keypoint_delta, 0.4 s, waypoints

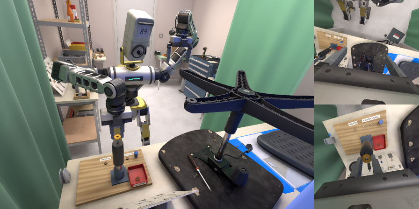R -125 419 466, 0 100 0, 94 0 34, 27. L 132 174 841, 0 100 0, 94 0 35, 110. Base. Camera 707, 5 49 87, 100 -9 0

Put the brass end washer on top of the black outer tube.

R501525500522499509472499491 L500500501 B500500500
